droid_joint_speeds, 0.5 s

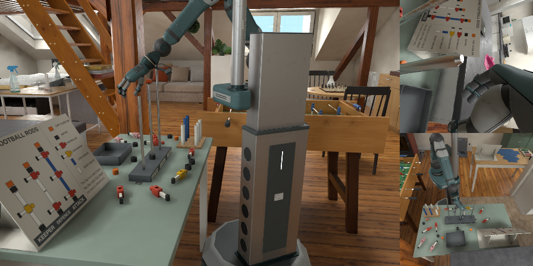R joints -82 23 114 -4 -44, 148 572 310, 45 22 -87, -44 90 -1, 44, tips 15 17 124, 21 76 125, 4 76 125. Torso joints 696. Base. Camera -1126 755 504, 89 -35 -28, -37 -93 0

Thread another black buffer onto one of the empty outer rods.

[0.00, 0.31, 0.02, -0.33, 0.00, 0.54, 0.000, 0.000, 0.000, 0.000, 0.000, 0.000, 0.000, 0.000, 0.000, 0.000, 0.000, 0.000, 0.000]
